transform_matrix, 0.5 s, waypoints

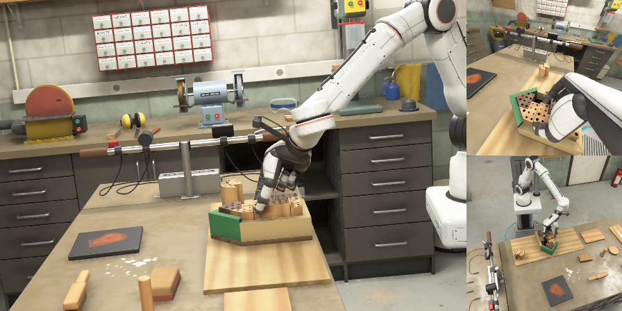R 627 198 110, 44 6 -90, 13 -99 0, 32, tips 21 30 176, 21 103 178, 9 64 89, -14 61 79, -31 60 72. Base. Camera 431 1725 584, 16 -96 -22, -99 -14 -9
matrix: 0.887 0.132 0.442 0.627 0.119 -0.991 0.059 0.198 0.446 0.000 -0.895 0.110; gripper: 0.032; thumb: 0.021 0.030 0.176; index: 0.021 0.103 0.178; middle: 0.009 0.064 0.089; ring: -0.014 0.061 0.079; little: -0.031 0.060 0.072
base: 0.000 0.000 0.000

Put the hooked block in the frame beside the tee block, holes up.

matrix: 0.888 0.129 0.441 0.627 0.114 -0.992 0.059 0.198 0.445 -0.002 -0.896 0.100; gripper: 0.017; thumb: 0.026 0.061 0.168; index: 0.025 0.072 0.170; little: -0.030 0.059 0.073
